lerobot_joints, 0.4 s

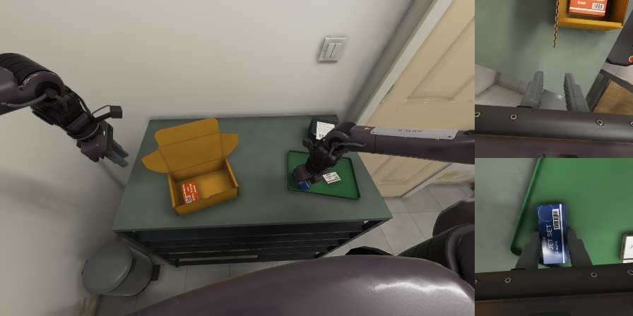R joints 86 73 -118 103 -50 -12 -66, 434 -374 20, 17 1 -99, 4 -100 0, 34. L joints 110 41 -117 83 -68 24 -132, 564 217 208, 1 -20 -98, -100 -7 0, 28. Torso joints 825. Base. Head -16 52. Camera 128 -22 669, 59 -17 -79, -27 -96 0
{"right_j1.pos": 85.8, "right_j2.pos": 73.2, "right_j3.pos": -117.8, "right_j4.pos": 103.4, "right_j5.pos": -49.7, "right_j6.pos": -12.5, "right_j7.pos": -65.8, "right_grip.pos": 31, "left_j1.pos": 109.7, "left_j2.pos": 40.6, "left_j3.pos": -117.2, "left_j4.pos": 83.1, "left_j5.pos": -68.4, "left_j6.pos": 24.4, "left_j7.pos": -131.9, "left_grip.pos": 25, "t1.pos": 825.2, "forward.pos": 0.0, "left.pos": 0.0, "turn_left.pos": 0.0, "pan.pos": -15.9, "tilt.pos": 52.1}

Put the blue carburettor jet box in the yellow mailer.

{"right_j1.pos": 87.5, "right_j2.pos": 74.8, "right_j3.pos": -116.7, "right_j4.pos": 105.5, "right_j5.pos": -52.4, "right_j6.pos": -12.7, "right_j7.pos": -65.4, "right_grip.pos": 28, "left_j1.pos": 109.7, "left_j2.pos": 40.7, "left_j3.pos": -117.2, "left_j4.pos": 83.3, "left_j5.pos": -68.4, "left_j6.pos": 24.4, "left_j7.pos": -131.8, "left_grip.pos": 25, "t1.pos": 825.3, "forward.pos": -0.1, "left.pos": 0.0, "turn_left.pos": 0.0, "pan.pos": -15.9, "tilt.pos": 52.1}
